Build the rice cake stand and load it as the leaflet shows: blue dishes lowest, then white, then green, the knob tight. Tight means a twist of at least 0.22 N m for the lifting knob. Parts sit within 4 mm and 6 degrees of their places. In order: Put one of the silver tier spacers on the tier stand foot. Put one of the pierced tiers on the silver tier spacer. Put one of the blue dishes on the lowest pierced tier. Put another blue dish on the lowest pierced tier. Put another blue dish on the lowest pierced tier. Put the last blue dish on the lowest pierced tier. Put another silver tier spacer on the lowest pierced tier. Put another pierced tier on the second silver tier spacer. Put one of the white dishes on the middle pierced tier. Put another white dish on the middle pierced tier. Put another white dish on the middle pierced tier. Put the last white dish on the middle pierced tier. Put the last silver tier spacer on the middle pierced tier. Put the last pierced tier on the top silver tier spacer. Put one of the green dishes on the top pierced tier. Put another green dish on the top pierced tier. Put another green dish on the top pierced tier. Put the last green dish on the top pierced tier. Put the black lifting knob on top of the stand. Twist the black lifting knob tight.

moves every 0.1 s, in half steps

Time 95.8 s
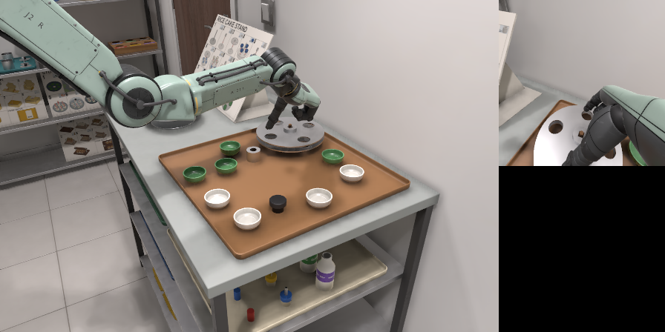C531 R525616516478591537587500550076t519491649i519621649m508553589r487548579e441562429

hold
R500500500500502500500
hold
hold
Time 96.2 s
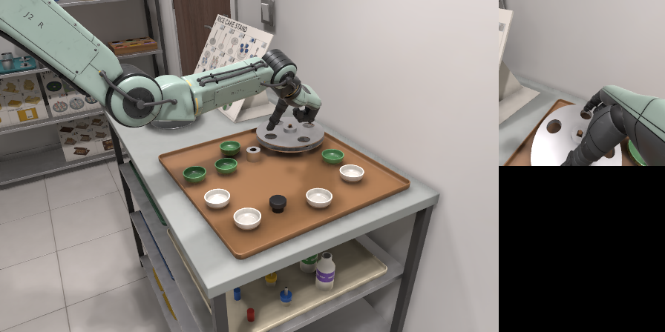C531 R525617516479591537587500549076t519491649i519621649m508553589r487548579e441562429

hold
hold
R498520501
R498538504
R500540503500500497500
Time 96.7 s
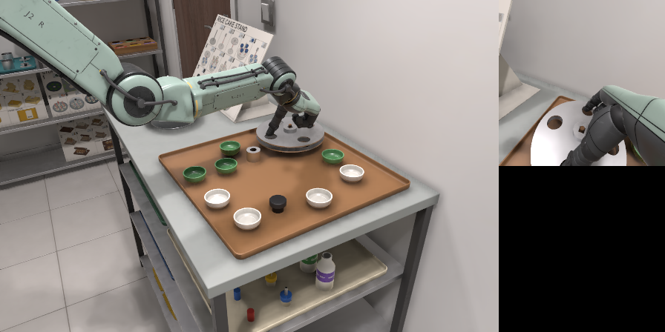C531 R525622516479591537587500549076t519491649i519621649m508553589r487548579e442562429

R501532502
R500520500
hold
hold
Rt500501500i500496501
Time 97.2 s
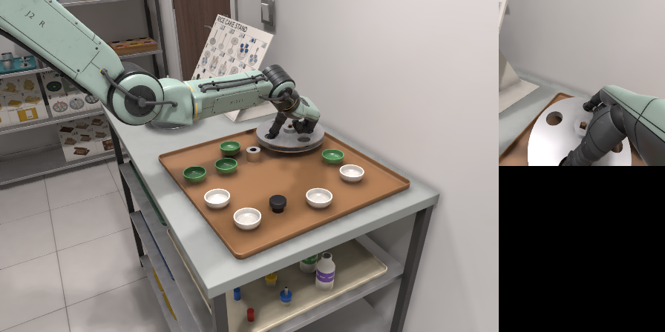C531 R525626516480591537587499549076t519491649i519621649m508553589r487548579e442561430

Rt500505500i500493501
Rt500508500i500490500
Rt500510500i500491500
Rt500508500i500497500
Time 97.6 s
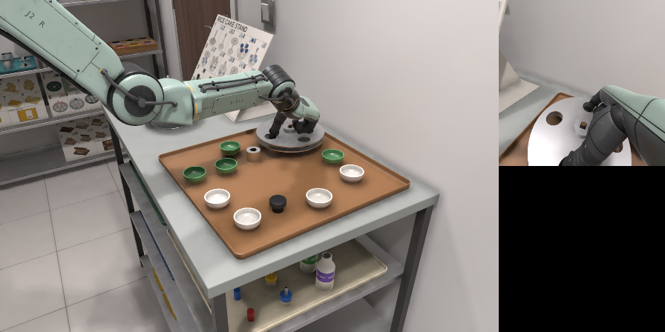C531 R525626516480591537587499549064t519499649i519611650m508553589r487548579e442562430

Rt500503501i500496501
Rt501515501i502483501m500500497r500501498
Rt502527501i503470500m500500496r500500496
Rt502532499i503467498
Rt501533499i502467498m500500496r500500497
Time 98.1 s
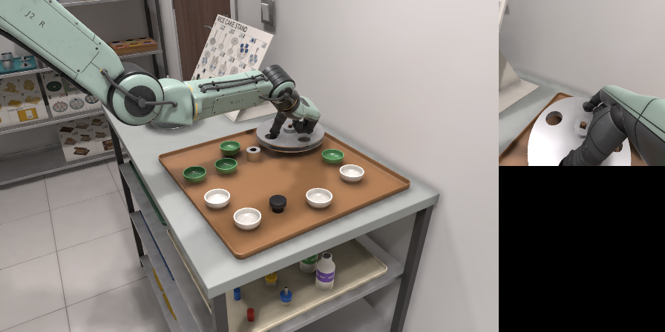C531 R525626516480591537587499549060t519501649i520608650m508553586r487548576e442562430

Rm500500496r500500497
Rt501532499i502469498r500500497
Rt502530499i502470498m500500496r500501497
R499498498t502529500i502471499m500500496r500501497
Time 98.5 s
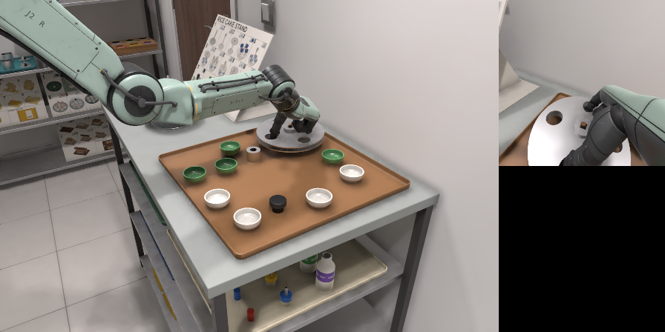C531 R525626516480591537587499549059t519501649i519608650m508553582r487548573e442562430

R499482498i502472499r500501497
R500462500t502527500i503474499m500500497r500501497
R501432502500502500500t502526500m500501497r500501497
R500412500500504500500i502475499r500501498
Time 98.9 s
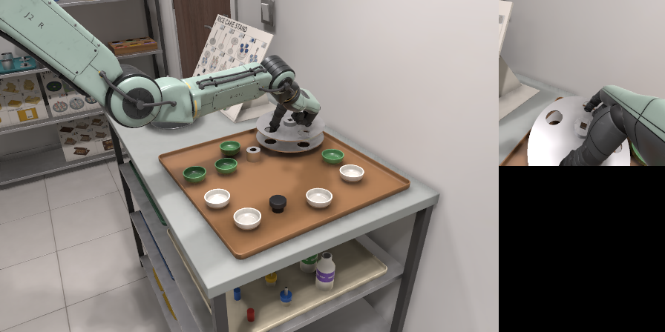C531 R525618516480591537587499548060t519501649i520607650m508553577r487550569e441563429

R494400502500506500500t502525500i501476499r500502499
R485400507500508503500t502524500i501478499
R468406518498508501500i501479500
R450416528500508500500t501522500i501480500
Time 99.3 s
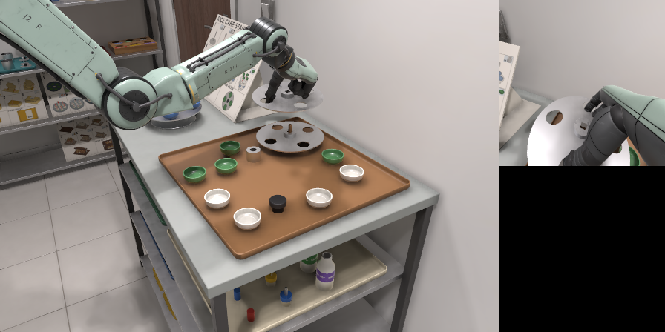C531 R522597518483591538590499543060t520501649i519607650m508554576r487552568e438564430

R431440539500510500500t501520501i501482501
R417462544498510501500t501518501i502483501
R410480548498510501500t501517501i502484501
R408492549501512502500t501519501i502481500
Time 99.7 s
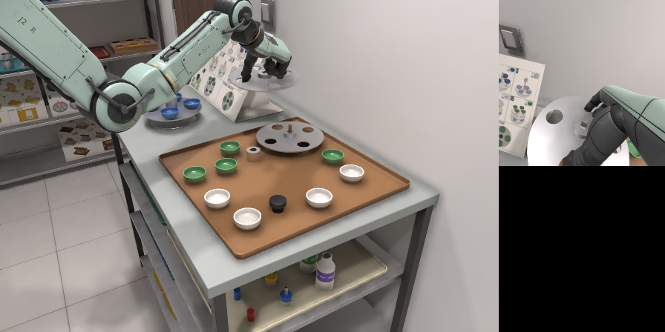C531 R505588527486591539594499535061t520501649i520608650m508554576r487552568e429567433

R406498549501512502500t501522501i501478500
R407498548500512500500
R408498549500512500500i501479500
R408498549498510501500
